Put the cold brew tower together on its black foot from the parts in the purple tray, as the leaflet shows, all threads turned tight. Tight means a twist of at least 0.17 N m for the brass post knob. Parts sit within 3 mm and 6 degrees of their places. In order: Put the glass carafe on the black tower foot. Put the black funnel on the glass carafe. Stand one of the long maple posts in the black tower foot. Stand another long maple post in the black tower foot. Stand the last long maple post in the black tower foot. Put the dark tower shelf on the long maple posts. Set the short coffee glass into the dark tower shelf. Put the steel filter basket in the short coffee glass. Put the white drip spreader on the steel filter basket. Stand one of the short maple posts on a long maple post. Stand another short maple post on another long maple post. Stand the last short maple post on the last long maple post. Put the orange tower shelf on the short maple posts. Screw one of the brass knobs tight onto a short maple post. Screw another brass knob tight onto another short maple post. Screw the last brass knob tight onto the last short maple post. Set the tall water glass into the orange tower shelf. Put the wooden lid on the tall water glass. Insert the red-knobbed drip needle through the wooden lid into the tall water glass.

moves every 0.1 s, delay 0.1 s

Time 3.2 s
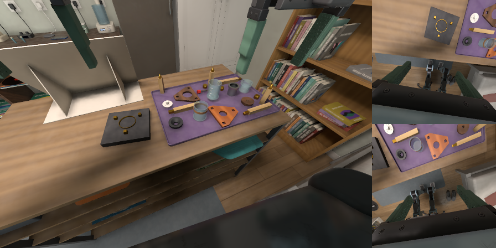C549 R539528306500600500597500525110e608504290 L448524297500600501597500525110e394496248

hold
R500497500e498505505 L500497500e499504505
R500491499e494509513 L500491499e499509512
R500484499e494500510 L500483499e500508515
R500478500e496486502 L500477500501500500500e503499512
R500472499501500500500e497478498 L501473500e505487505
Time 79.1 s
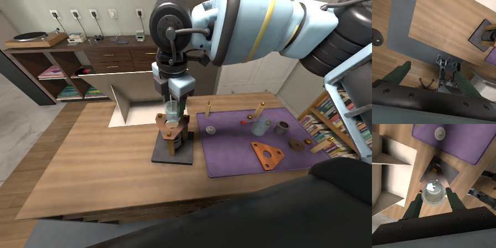C549 R488569321492599509565512425058e569519312 L414534261500600501597499525110e365516215

R500511501
hold
R501500500
hold
R500500500
hold
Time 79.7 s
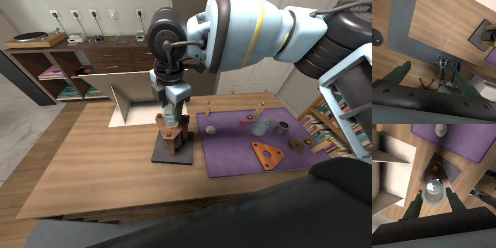C549 R488572321492599509565512425058e569521312 L414534261500600501597499525110e364516214

hold
R500503500504500503500
R500506500507500505500
R500506499505500504500
R501504499
R502502499
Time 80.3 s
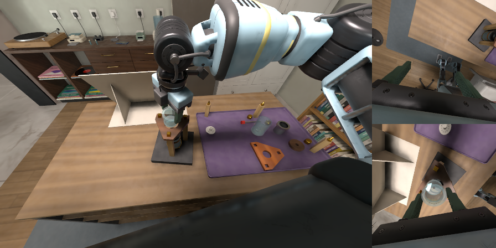C549 R488575321487598516564521426058e572522313 L414534261500600501597499525110e364516214

R503501497
R503501496499500500500
R502501498499500499500
R500502500497500498500
R497502502495500496500
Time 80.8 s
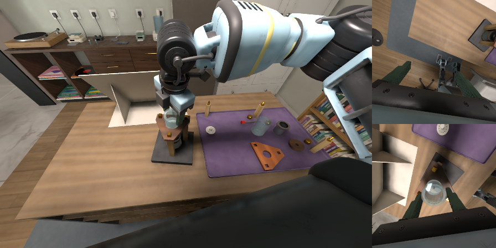C549 R489576320488598514564518425058e572522313 L414534261500600501597499525110e364516215

R496503504493500494500
R496504504492500493500
R497503503495500495500
R499501501
hold
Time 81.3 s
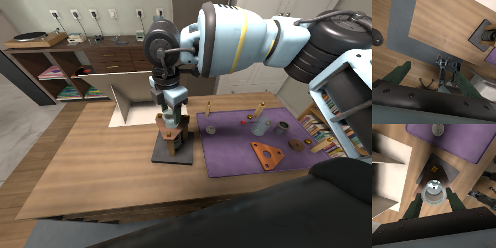C549 R487577322497600504565505424058e566523313 L414534261500600501597499525110e365516214

hold
R499502501498500499500
R498506502496500497500
R499513502497500497500
R500518501
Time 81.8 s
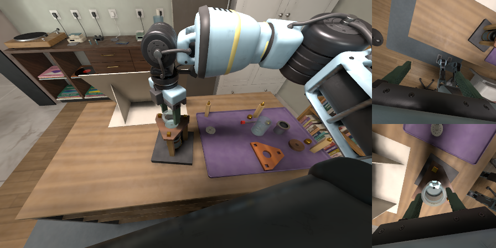C549 R487580322500600500565500424058e564525314 L414534261500600501597499525110e365516214

R500518500
R500513500
R500507499
hold
hold
